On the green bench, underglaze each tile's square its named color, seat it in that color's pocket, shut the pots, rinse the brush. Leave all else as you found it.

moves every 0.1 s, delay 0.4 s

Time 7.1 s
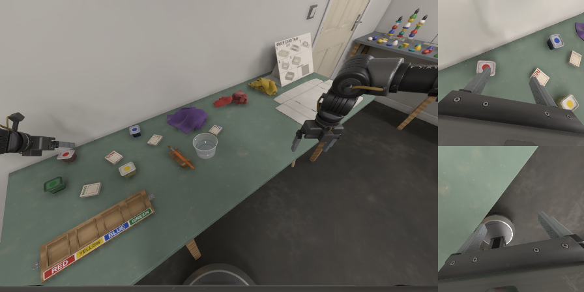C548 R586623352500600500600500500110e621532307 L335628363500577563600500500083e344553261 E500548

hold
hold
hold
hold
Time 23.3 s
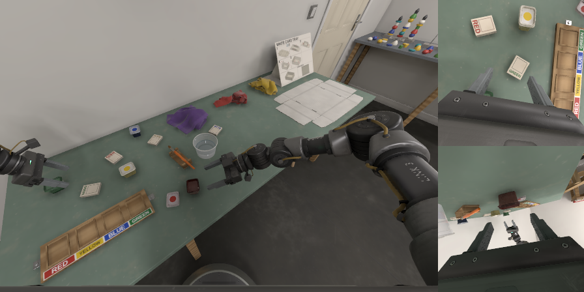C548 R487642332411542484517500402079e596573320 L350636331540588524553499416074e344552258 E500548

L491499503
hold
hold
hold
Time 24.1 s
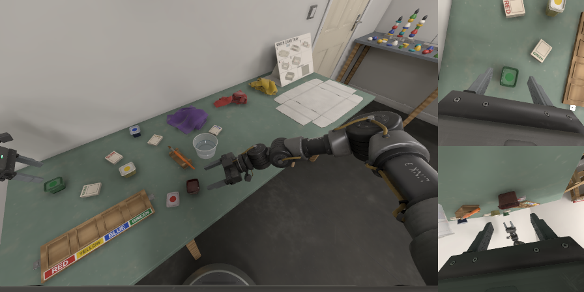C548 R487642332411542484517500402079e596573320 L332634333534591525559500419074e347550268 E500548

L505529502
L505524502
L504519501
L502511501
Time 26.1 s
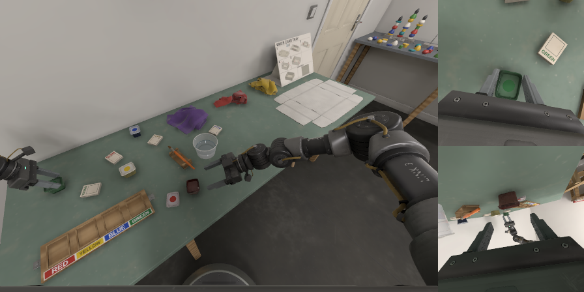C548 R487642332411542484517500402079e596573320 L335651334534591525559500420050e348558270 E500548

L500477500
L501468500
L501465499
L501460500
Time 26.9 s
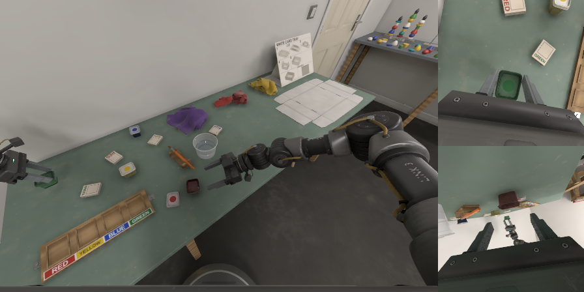C548 R487642332411542484517500402079e596573320 L335636334534591525559500420050e346551267 E500548

hold
L500499500
hold
hold
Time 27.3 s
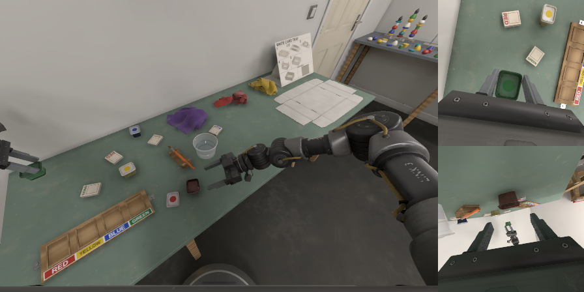C548 R487642332411542484517500402079e596573320 L335623334534591525559500420050e346546266 E500548

B500500498
B499500492
B498500484
B497500475
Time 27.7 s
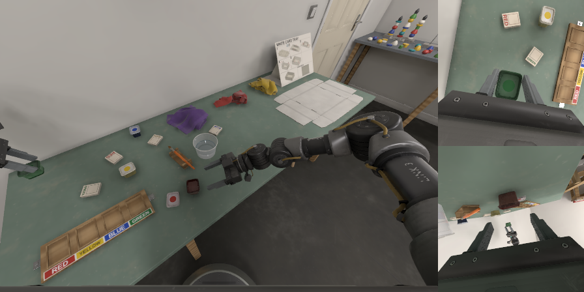C548 R487642332411542484517500402079e596573320 L335622334534591525559500420050e347546266 E500548

L502499501 B496500466
R502500500 B495500459
L502499501 B495500451
B494500444
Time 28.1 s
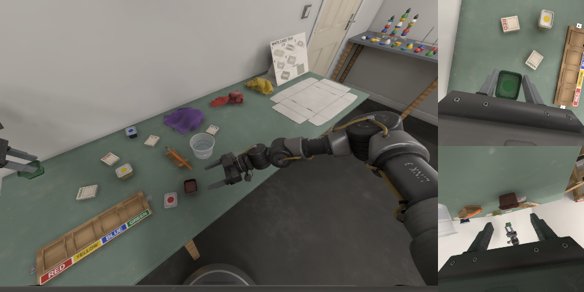C548 R487642332411542484517500402079e596573320 L336623334534590525559500420050e347546266 E500548

L501499501500501501500 B493500439
B492500434
R501499499 L501499500 B492501429
B491501424
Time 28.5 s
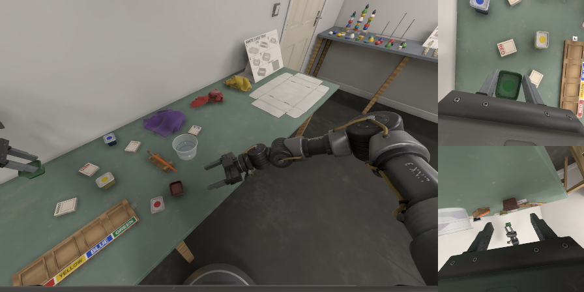C548 R487642332411542484517500402079e596573320 L336623335534590525559500419050e347546266 E500548

B491501421
R501500500 L501499500 B491501419
B491501418
B490501417
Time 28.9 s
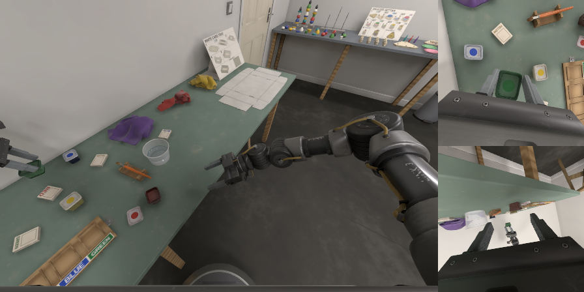C548 R488642332411542484517500402079e596573320 L336623335534591525559500419050e347545266 E500548

B490501417
B490501419
B491501422
B492501424
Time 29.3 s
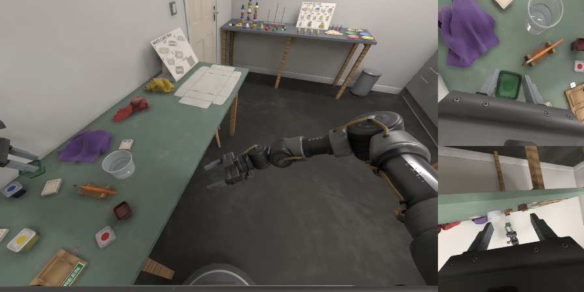C548 R488642332411542484517500402079e596573320 L336623335534591525559500419050e347545266 E500548

B492501429
B492501434
B493501438
B494501445
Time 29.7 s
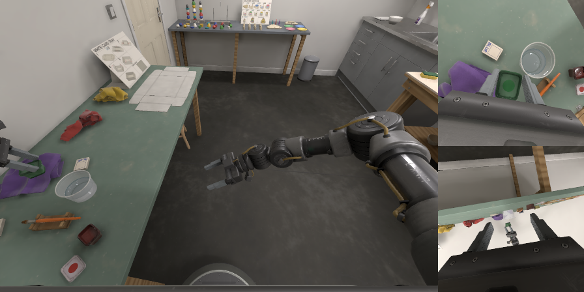C548 R488642332411542484517500402079e596573320 L336622335534591525559500419050e347545266 E500548

L499500499 B495501452
R499500500 L499500499 B495500459
B496500466
B497500475
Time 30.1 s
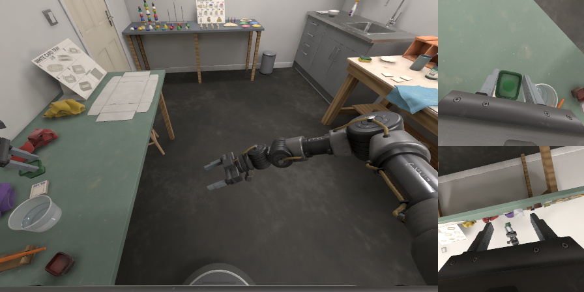C548 R488642332411542484517500402079e596573320 L336622335534591525559500419050e346545266 E500548

R499500499 B499500483
L499500498500499500500 B500500492
B502500501
B507500511
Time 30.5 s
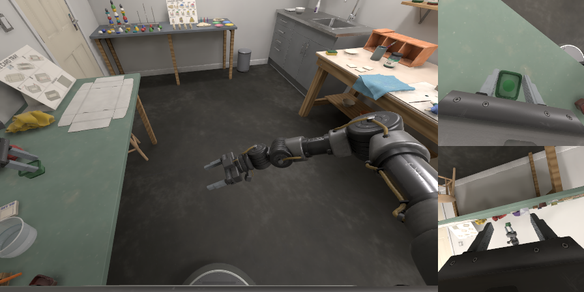C548 R487642332411542484517500402079e596573320 L336622335534591525559500419050e346545266 E500548

L499500500 B514501521
R499500501 L499501501 B521501530
L498501501 B528501538
B534501544
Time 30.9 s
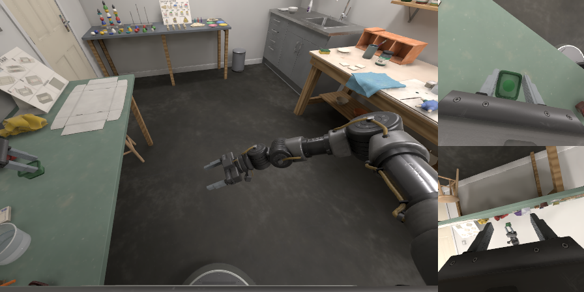C548 R487642332411542484517500402079e596574321 L336622334534591525559500419050e346546266 E500548

R499500501 L499500500 B539502554
B543503562
L499501499 B547503568
R498501500 L498501499500500499500 B550503570
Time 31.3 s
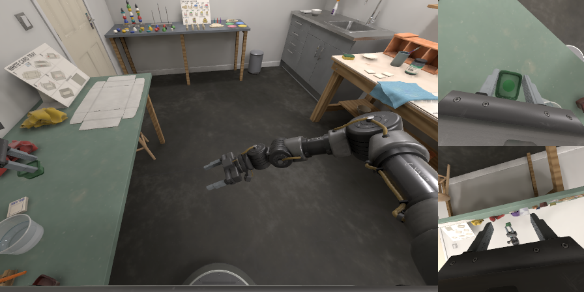C548 R487642332411542484517500402079e596573320 L335622334534591525559500420050e346546265 E500548

B554504576
L500500500 B555504580
B555504580
B555504579
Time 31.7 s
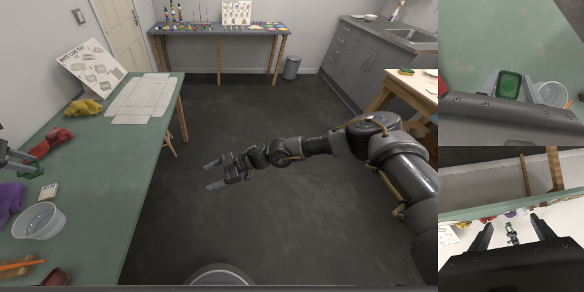C548 R487642332411542484517500402079e596573321 L335622334534591525559500419050e346546265 E500548

B555505580
B553504578
B551504572
B547504566
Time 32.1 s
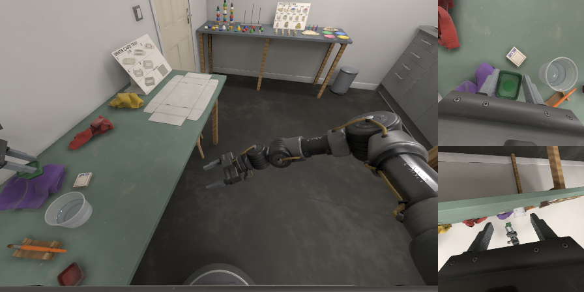C548 R487642332411542484517500402079e595574320 L335622334534591525559500419050e346546265 E500548

B542503561
B538503554
L501499499 B533502546
R501499499 B527502537
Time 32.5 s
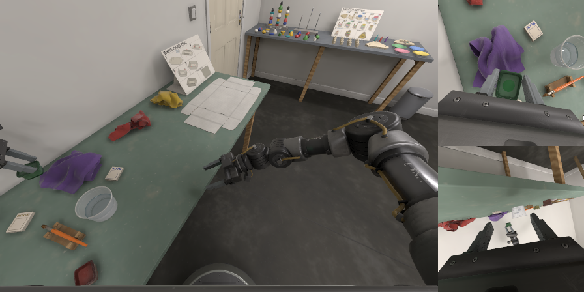C549 R487642332411542484517500402079e596574320 L335623334534591525559500419050e346546265 E500548

L501499501 B520502526
R502499499 B513501518
R503499498 L503497499 B507501509
L503498499
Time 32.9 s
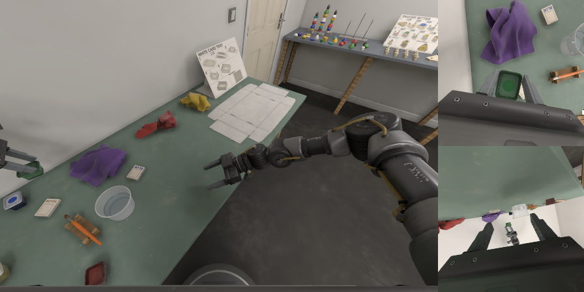C548 R487642332411542484517500402079e596574320 L335623334534591525559500420050e347546265 E500548

R501499499
hold
L499500500
hold
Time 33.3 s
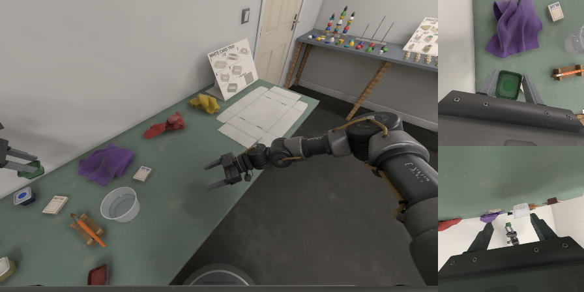C548 R487642332411542484517500402079e596573320 L336622334534591525559500419050e346546265 E500548

hold
hold
hold
hold
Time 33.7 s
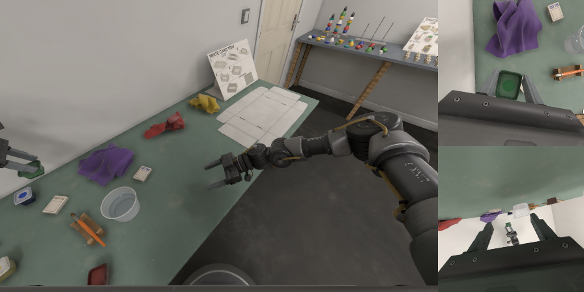C548 R487642332411542484517500402079e596573320 L336623334534591525559500420050e347546266 E500548

hold
R501501511500499500491 L515499503500501500500
R501502523500497500500 L531498505500502500500
R502504536500496500500 L547497508500503500500
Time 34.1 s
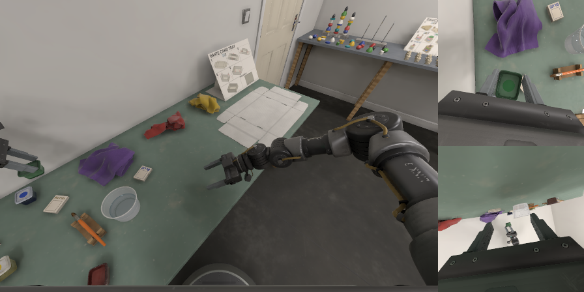C548 R487642332411542484517500402079e596573320 L335622334534591525559500420050e346546266 E500548

R503505544500495500500 L557497510500504500500
R503505549500495500500 L563497512500505500500
R502505549500495500500 L564497512500505499500
R502505541500496499500 L565498512500504499500
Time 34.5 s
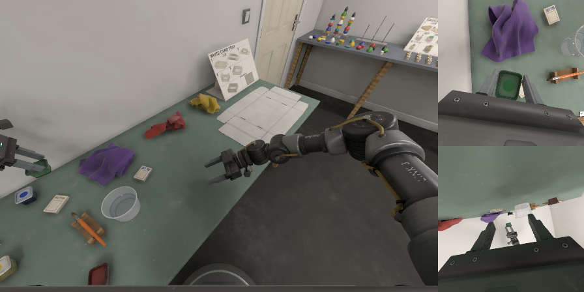C548 R487643340411542481521500402070e592574322 L346622336534591524557500418050e345546263 E500548

R502504530500497499500 L564500511500504499500e507494517
R501501517501499500500 L565500511500505500500e510495524
L564501511500505500500e512495527
L565503511500504500500
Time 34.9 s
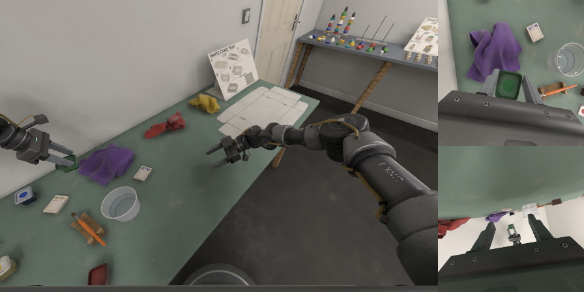C548 R488645359413542474528499404070e578579323 L372621341536591522552500415050e346546265 E500548

L564505511500504499500
L564506511500504499500
L562507511500504500500
R500500500 L562508511501504500500
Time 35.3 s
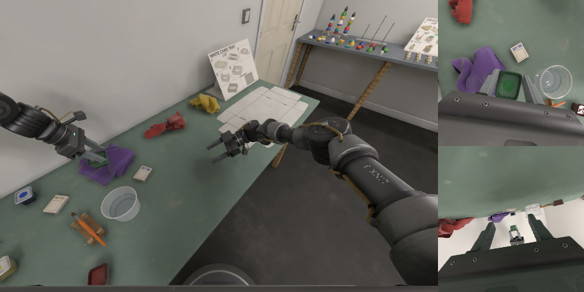C548 R489645363413542474529500404070e573580323 L398622346537591519547500412050e351544276 E500548

L563510511501505500500e531501539
L563511511500505499500e537502540
R500500500 L563512512500504500500
L562514511500504500500
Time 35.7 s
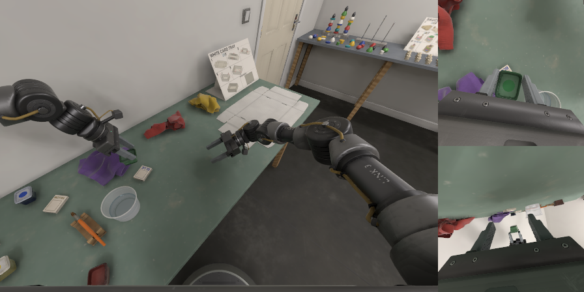C548 R489645363413542474529500404070e574580323 L424625350538591517542500409050e361545291 E500548

L561514511501504500500
L561515510500504500500
L560516510500504500500
L553519510501504499500
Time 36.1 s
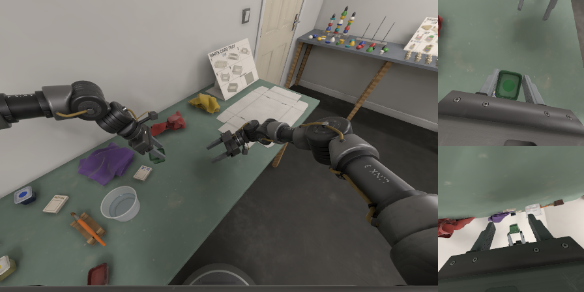C548 R489645364413542474529500404070e573580323 L449630355539591515536500407050e377546307 E500548

L543524507501503499500
L524528504
R498501499 L508529501
R492510497 L499524500e506511502
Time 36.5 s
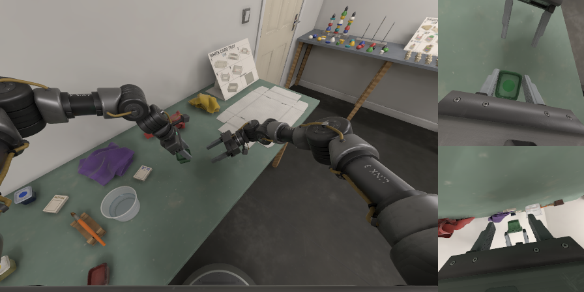C548 R489645364413542474529500404070e573580323 L473637359540591512530500405050e396552319 E500548

R484519495 L499517500e503507500
R480524494 L500508500e503504501
R481523494 Le499503499
R483517495
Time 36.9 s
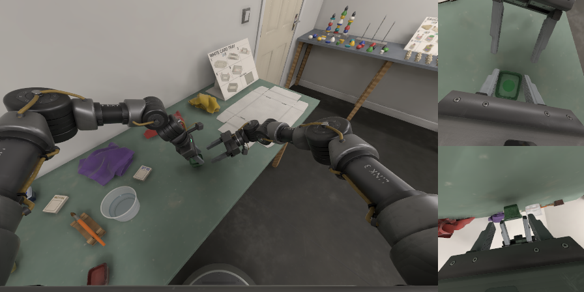C548 R488647363413542474529500404070e572582323 L480648360541590512529500404050e403560322 E500548

R486511495
R491505497
R497501499500500500460
R500500500500500500460
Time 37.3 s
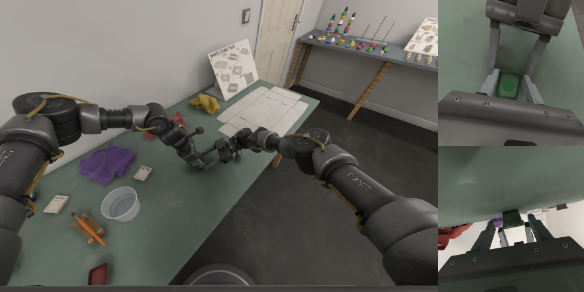C548 R480656361413542474529500404070e562590320 L480651360541590512529500404050e404561322 E500548

R501500500500500500460
R500500500500500500460
R500499501500500500490 L500500499
R500499500500500500490
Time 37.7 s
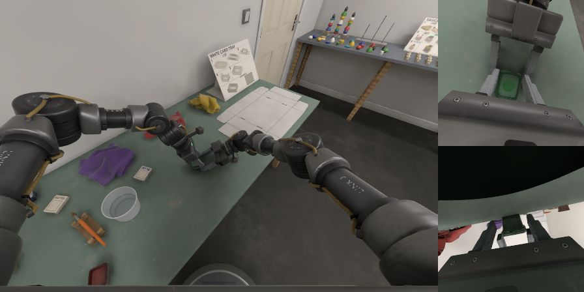C548 R478657360413542474529500404051e560591320 L480651361541590512529500404050e404561322 E500548

R500499500500500500490
R500499501500500500490
hold
hold
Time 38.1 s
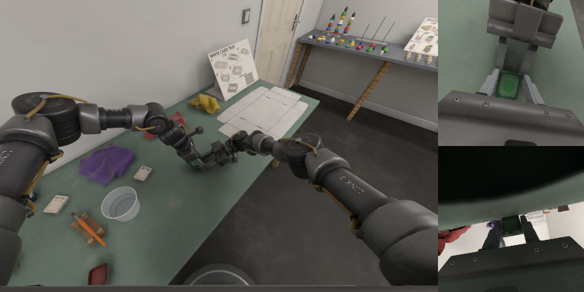C548 R478657360413542473529500404040e560591319 L480651361541590513529500404050e404561322 E500548

hold
hold
hold
L500476499
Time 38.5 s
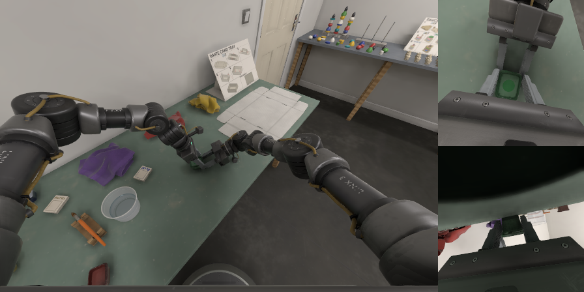C548 R478657360413542473529500404040e560591319 L479651361541590513529500404050e404561322 E500548

L500456499
L503457499
R500500498500500500490 L500482498
R500500499500500500490 L500496500
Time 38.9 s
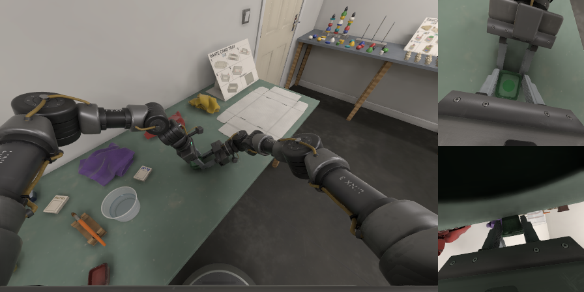C548 R477657360413541473530500405040e559591319 L479649361540591513530500404050e403560321 E500548

R500500501500500500490
R500500501
hold
hold
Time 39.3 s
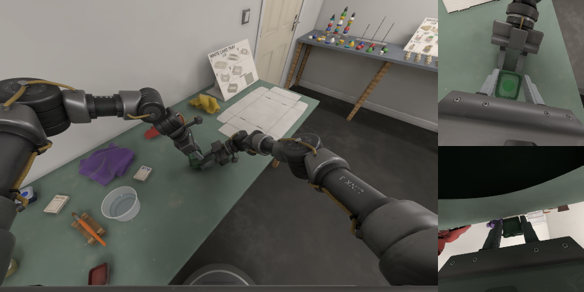C548 R478657360413542473529500404038e560591320 L479638361541590512529500404050e402553322 E500548

hold
hold
R500500500500500500531
hold
